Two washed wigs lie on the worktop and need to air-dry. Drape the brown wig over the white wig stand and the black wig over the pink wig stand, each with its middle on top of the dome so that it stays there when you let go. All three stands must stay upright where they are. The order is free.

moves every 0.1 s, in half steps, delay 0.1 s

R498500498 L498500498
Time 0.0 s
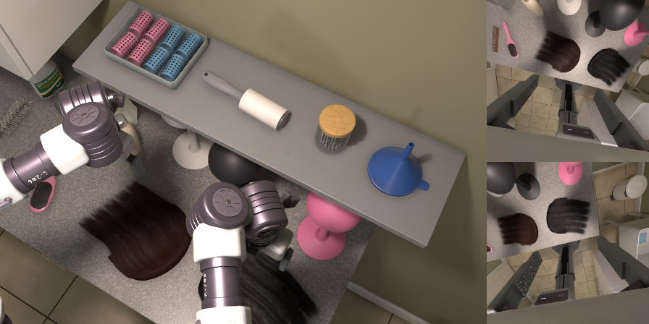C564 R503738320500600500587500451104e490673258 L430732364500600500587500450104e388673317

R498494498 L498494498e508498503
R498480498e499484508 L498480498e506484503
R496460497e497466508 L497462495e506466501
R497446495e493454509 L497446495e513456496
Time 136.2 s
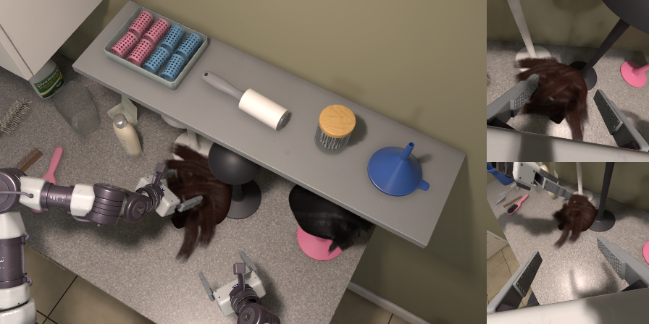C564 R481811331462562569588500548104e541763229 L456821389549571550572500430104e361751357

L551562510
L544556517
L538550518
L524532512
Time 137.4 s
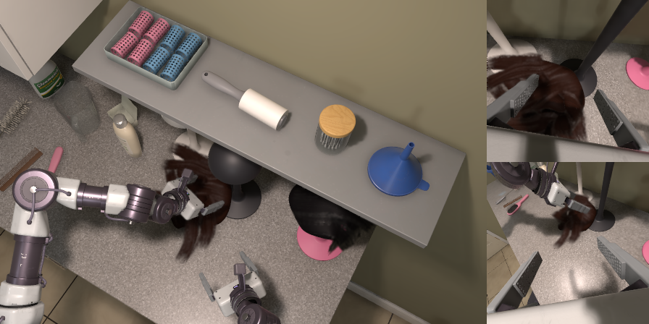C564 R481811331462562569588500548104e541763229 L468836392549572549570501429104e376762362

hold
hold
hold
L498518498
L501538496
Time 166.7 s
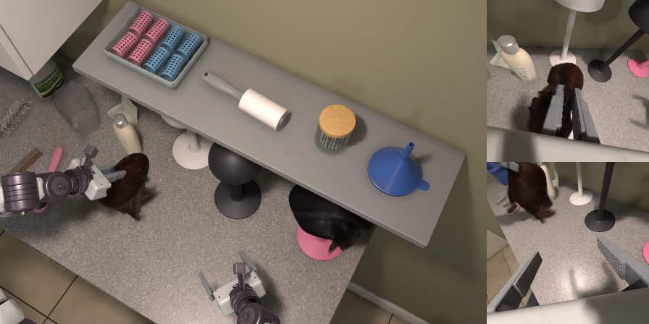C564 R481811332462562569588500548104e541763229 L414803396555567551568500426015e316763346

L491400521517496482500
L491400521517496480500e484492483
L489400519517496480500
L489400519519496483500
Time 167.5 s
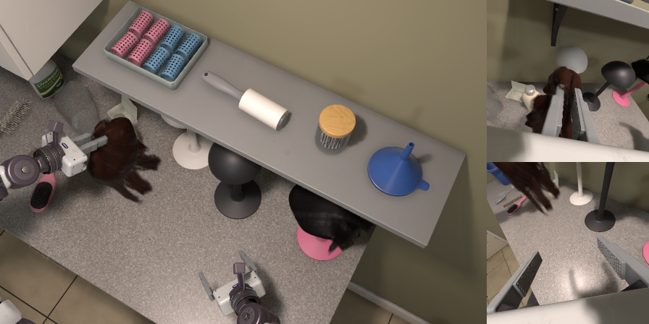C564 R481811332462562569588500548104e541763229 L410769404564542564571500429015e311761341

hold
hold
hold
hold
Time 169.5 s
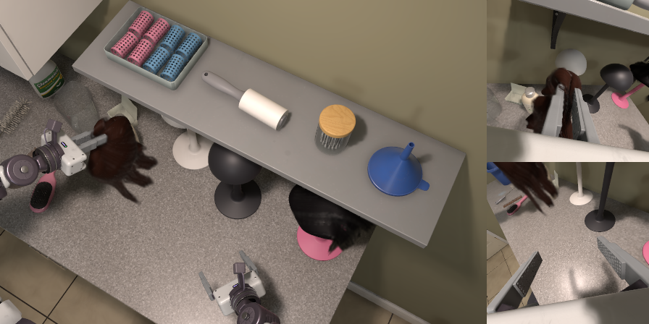C564 R481811332462562569588500548104e541763229 L410768404565541564571500429015e311762341

hold
hold
hold
hold
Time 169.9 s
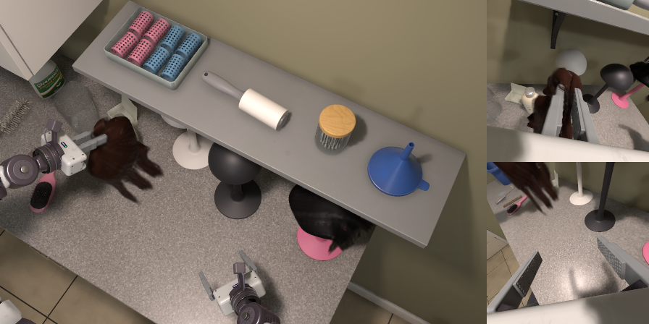C564 R481812332462562569588500548104e541763229 L410768404565541564571500429015e311762341

hold
hold
hold
hold
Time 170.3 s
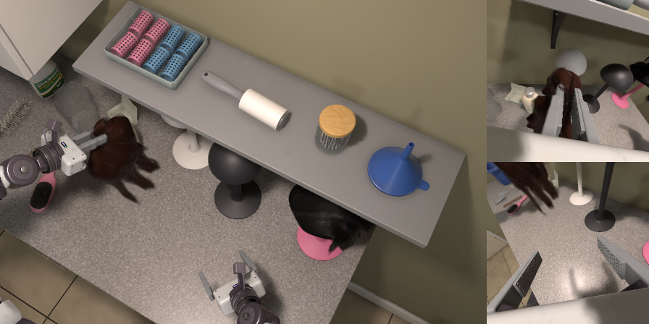C564 R481812332462562569588500548104e541763229 L410768404565541564571500429015e311762341

hold
hold
hold
hold
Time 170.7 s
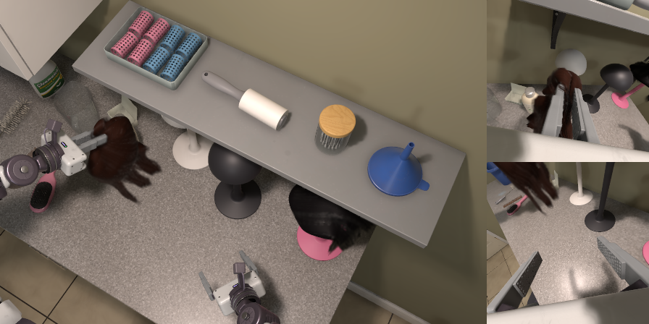C564 R481811332462562569588500548104e541763229 L410768404565541564571500429015e311762341

hold
hold
hold
hold
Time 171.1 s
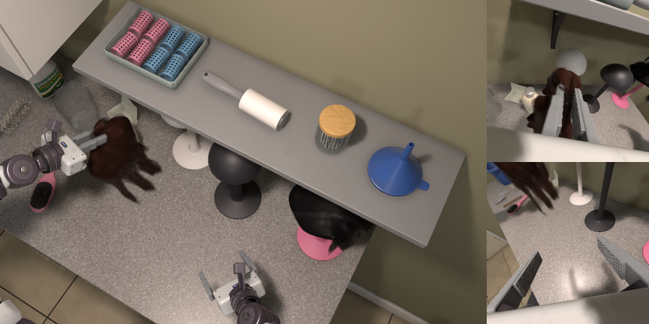C564 R481811332462562569588500548104e541763229 L410768404565541564571500429015e311762341

hold
hold
hold
hold
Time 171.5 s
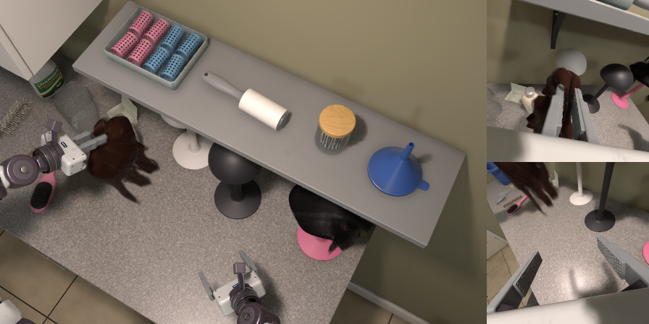C564 R481812332462562569588500548104e541763229 L410768404565541564571500429015e311762341

hold
hold
hold
hold
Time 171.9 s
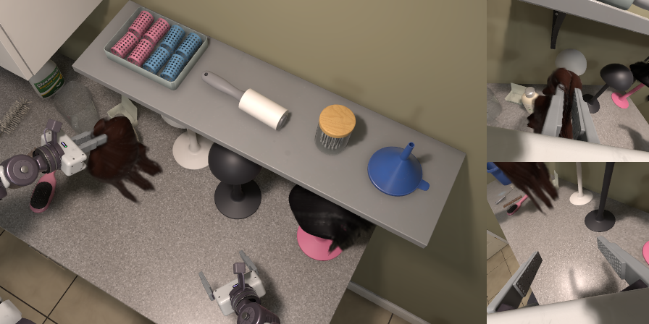C564 R481812332462562569588500548104e541763229 L410768404565541564571500429015e311762341

hold
hold
hold
hold
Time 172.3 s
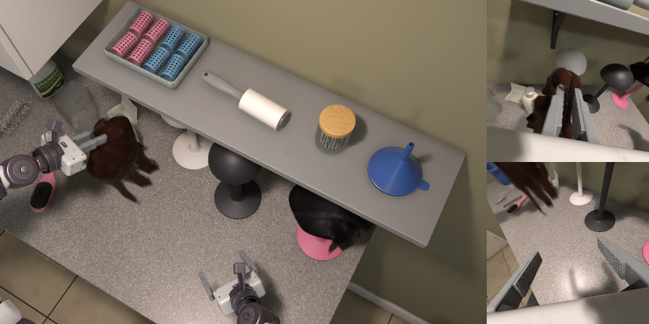C564 R481812332462562569588500548104e541763229 L410768404565541564571500429015e311762341

hold
hold
hold
hold
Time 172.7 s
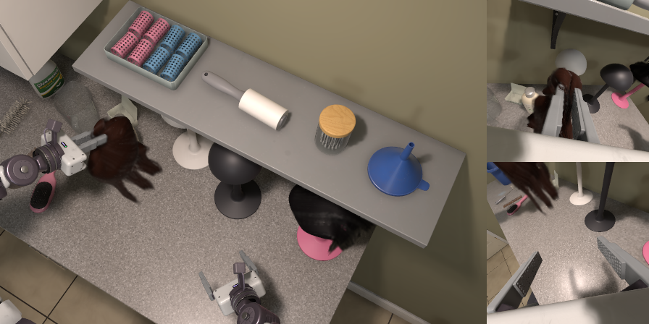C564 R481812332462562569588500548104e541763229 L410768404565541564571500429015e311762341

hold
hold
hold
hold
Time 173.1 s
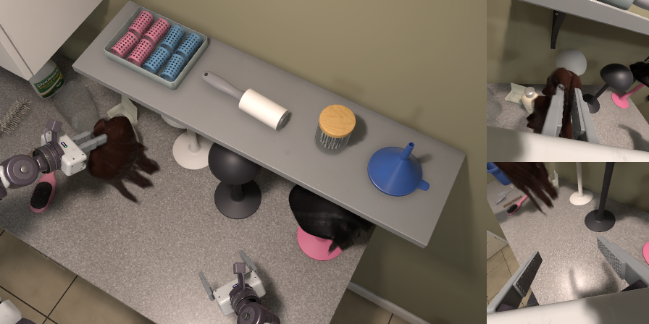C564 R481812332462562569588500548104e541763229 L410768404565541564571500429015e311762341

hold
hold
hold
hold
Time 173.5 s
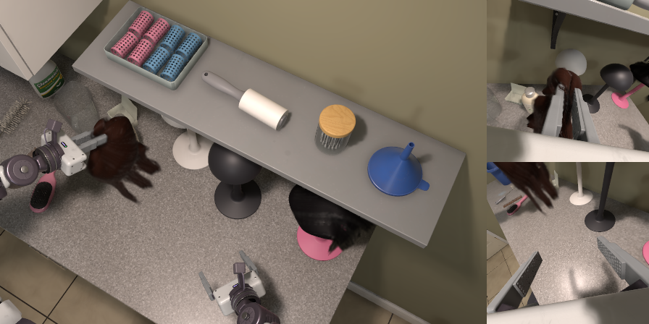C564 R481812332462562569588500548104e541763229 L410768404565541564571500429015e311762341

hold
hold
hold
hold
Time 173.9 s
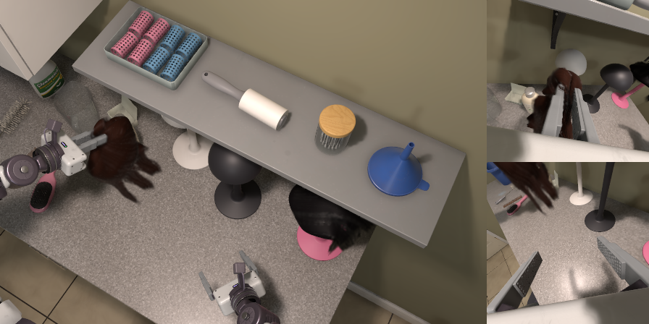C564 R481812332462562569588500548104e541763229 L410768404565541564571500429015e311762341

hold
hold
hold
hold
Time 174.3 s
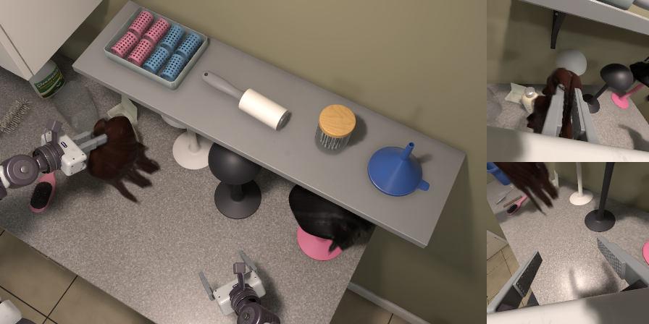C564 R481811332462562569588500548104e541763229 L410768404565541564571500429015e311762341

hold
hold
hold
hold
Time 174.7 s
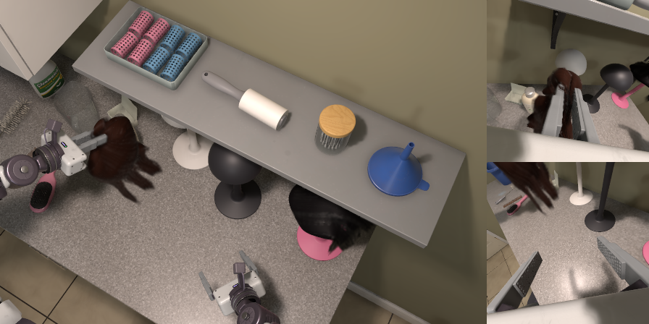C564 R481812332462562569588500548104e541763229 L410768404565541564571500429015e311762341

hold
hold
hold
hold
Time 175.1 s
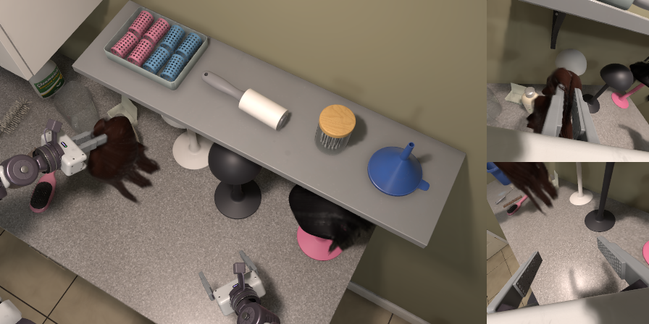C564 R481812332462562569588500548104e541763229 L410768404565541564571500429015e311762341

hold
hold
hold
hold
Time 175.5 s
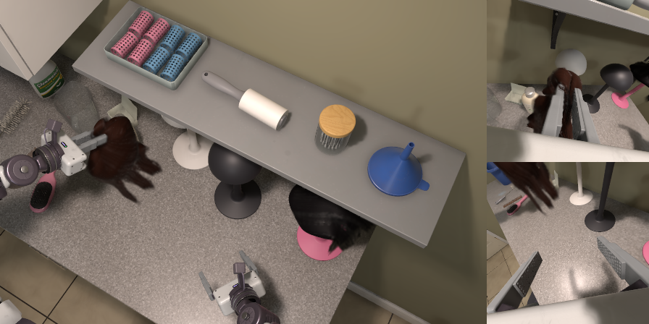C564 R481812332462562569588500548104e541763229 L410768404565541564571500429015e311762341

hold
hold
hold
hold
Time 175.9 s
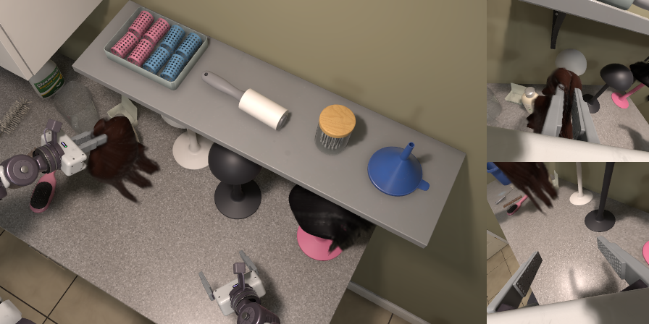C564 R481812332462562569588500548104e541763229 L410768404565541564571500429015e311762341

hold
hold
hold
hold
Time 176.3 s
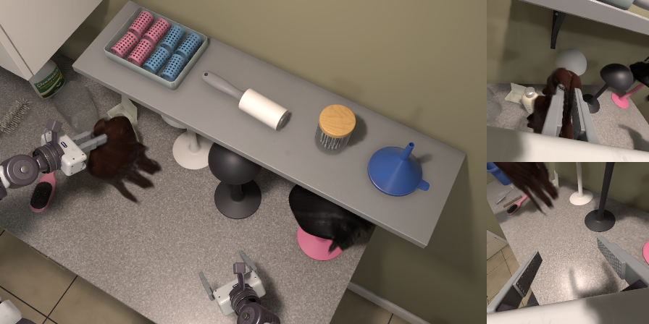C564 R481812332462562569588500548104e541763229 L410768404565541564571500429015e311762341

hold
hold
hold
hold
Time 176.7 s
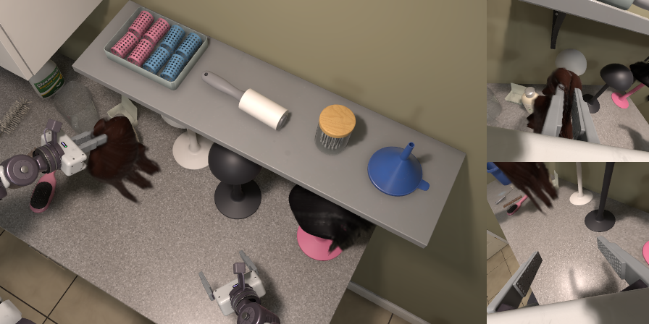C564 R481812332462562569588500548104e541763229 L410768404565541564571500429015e311762341

hold
hold
R477516531506512501488 L504496501502494498500
R454532564512522504475 L508496503505490497500
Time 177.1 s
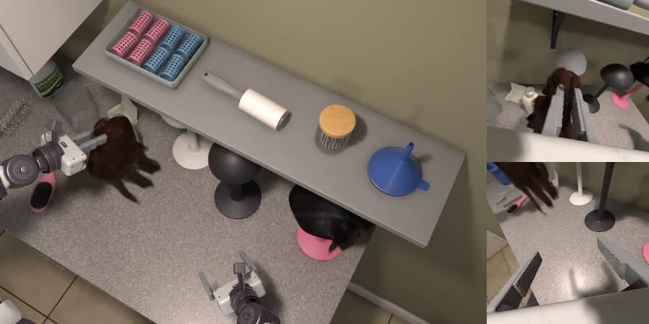C564 R481812332462562569588500548104e541763229 L410768404565541564571500429015e311762341

R435546589515528504500 L511498508507486495500
R435544591517530505470e462498650 L509500509507486495500
R435544589517532505500e447500658 L509496507507488495500
R436542585517532505477e432508661 L510492504507488497500
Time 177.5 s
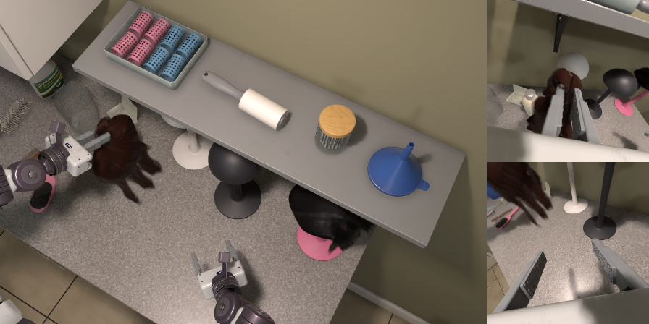C564 R471819346473555579594499533079e537762251 L412768406561538570575500434014e313760342

R442540588517528505500e428526649 L510494504507486497500
R449538593519524505500e431544631 L512494502507486497500
R462536599521518505500e447570603 L512496504507486495500
R473530605522512503500e466588576 L512494504507488495500
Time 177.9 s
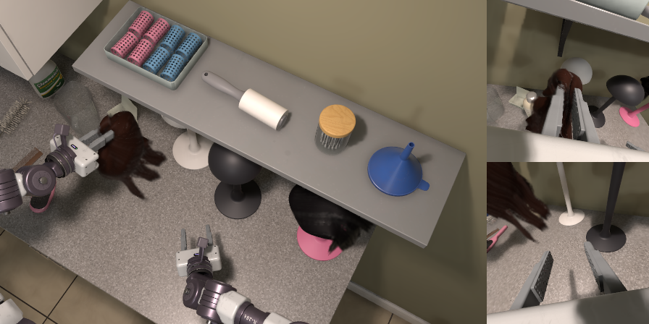C564 R461826361485547587599499517056e524765279 L413768407556534575580501440014e316758343

R485526609520508501500e475596559 L512496504507486497500
R491520610520504501500e472580548 L514496504507486497500
R493514610518504503500e462560547 L512496504507486497500
R495510611514504502500e454544545 L510498504505486497500
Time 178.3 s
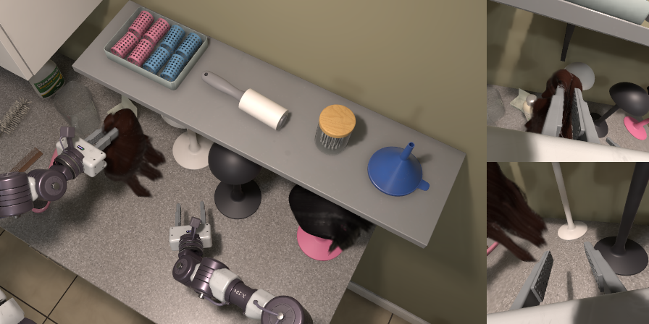C564 R456833384491534594600500509056e518780291 L416767409550529582585501448014e321754345

R495504611512504502500e444536550 L510496504505486497500
R495502607510504500500 L510494504507488495500
R498504605510504500500 L512494504507488495500
R497502607508504501500e430538544 L510494504507486497500
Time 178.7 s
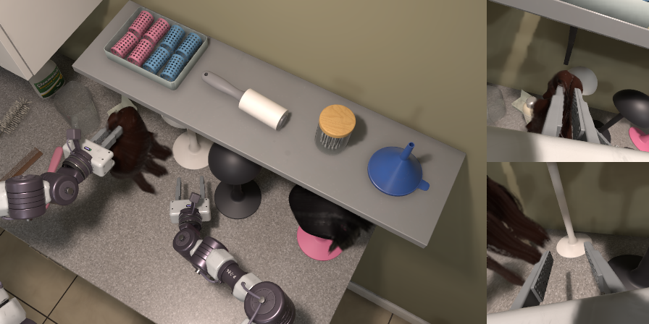C564 R455835406494527596600500507056e508787300 L418767411543526586589501455014e327751346

R497502607508504501500e420538546 L512496504507486497500
R498500601508502501500e415540541 L512496502507488497500
R498500564506502499500 L506498499505492497500
hold
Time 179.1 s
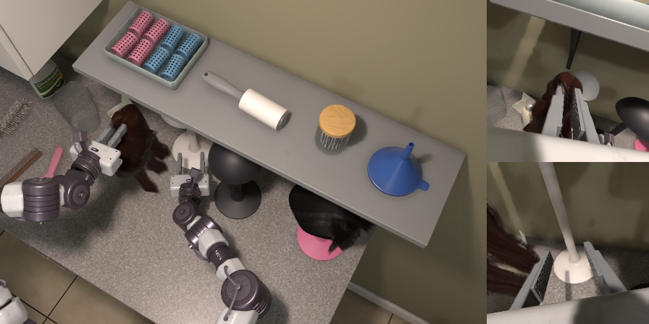C564 R454836426496522597600500505056e495794308 L420767412537522590592500462014e334747348

R500494500 L501496494
hold
hold
hold
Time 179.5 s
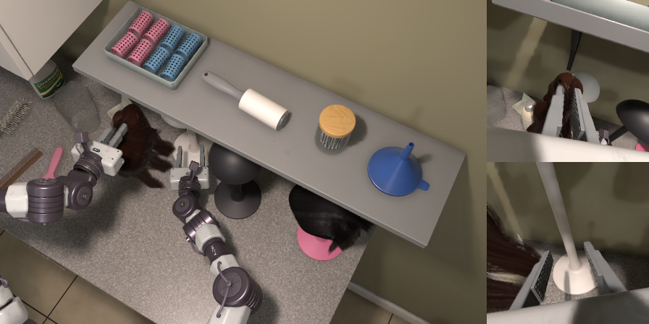C564 R454836430496521598600500504056e491796310 L420767412536520591593500463014e335746348

hold
R501498496
L501496496
L501496496
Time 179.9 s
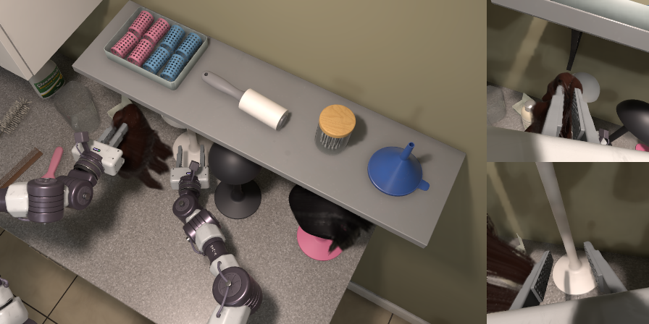C564 R454836430496521598600500504056e491796310 L420767413536521591593500463014e335746348

hold
hold
hold
hold
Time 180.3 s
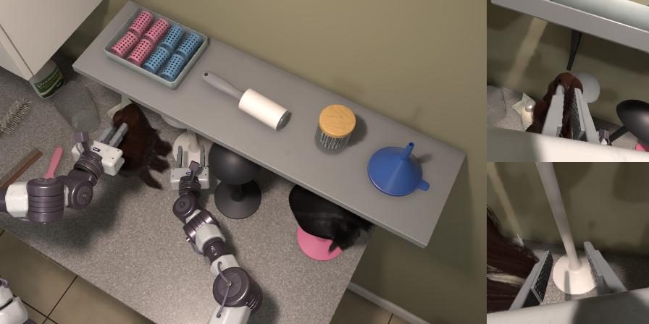C564 R454836430496521598600500504056e491796310 L420767413536521591593500463014e335746348

hold
hold
hold
hold
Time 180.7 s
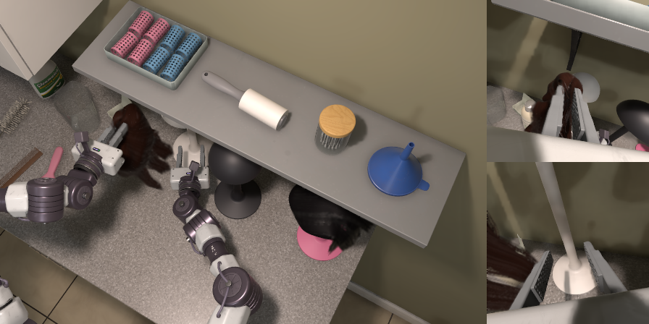C564 R454836430496521598600500504056e491796310 L420767413536521591593500463014e335746348

hold
hold
hold
hold
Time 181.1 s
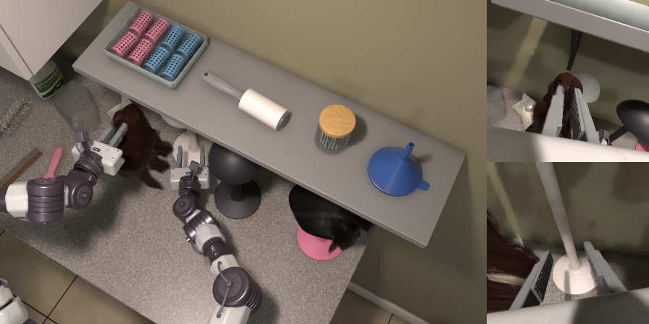C564 R454836430496521598600500504056e491796310 L420767413536521591593500463014e335746348

hold
hold
hold
hold
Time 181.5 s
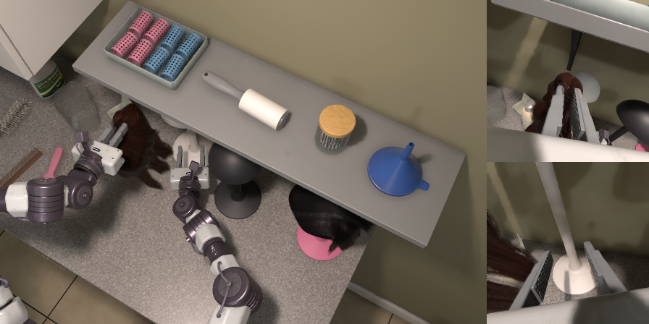C564 R454836430496521598600500504056e491796310 L420767413536521591593500463014e335746348

hold
hold
hold
hold
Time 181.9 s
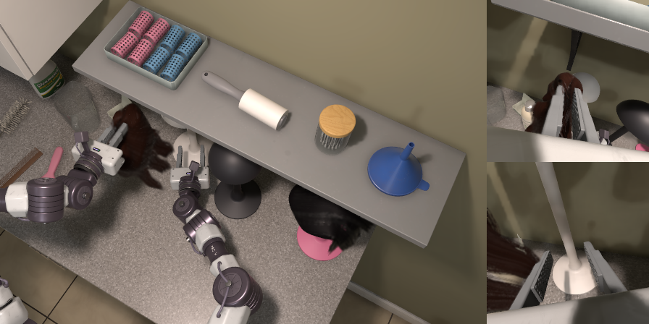C564 R454836430496521598600500504056e491796310 L420767413536521591593500463014e335746348

hold
hold
hold
hold
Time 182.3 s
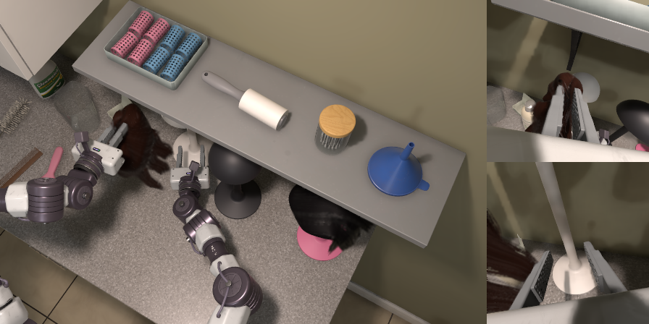C564 R454836430496521598600500504056e491796310 L420767413536521591593500463014e335746348

hold
hold
hold
hold
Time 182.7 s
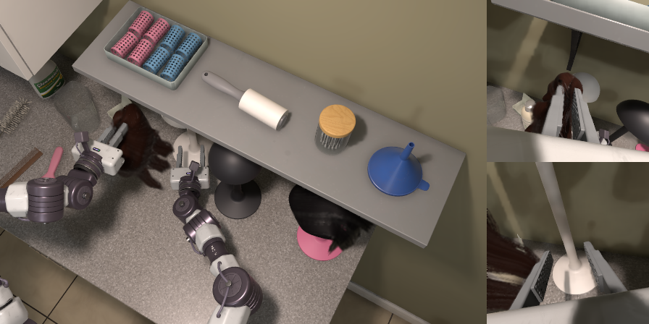C564 R454836430496521598600500504056e491796310 L420767413536521591593500463014e335746348

hold
hold
hold
hold
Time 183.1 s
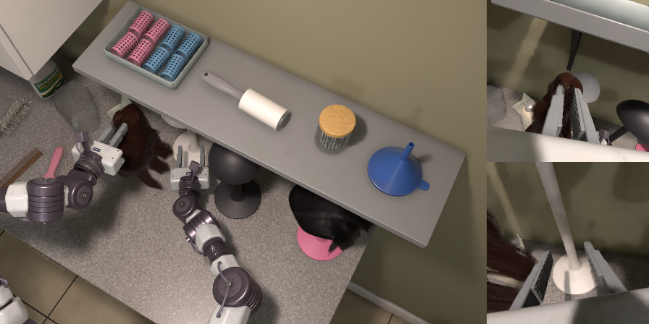C564 R454836430496521598600500504056e491796310 L420767413536521591593500463014e335746348

hold
hold
hold
hold
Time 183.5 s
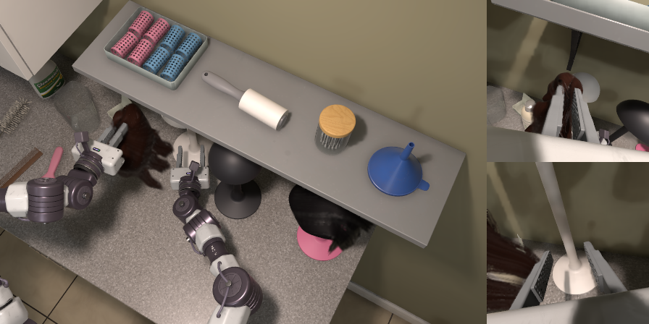C564 R454836430496521598600500504056e491796310 L420767413536521591593500463014e335746348

hold
hold
hold
hold
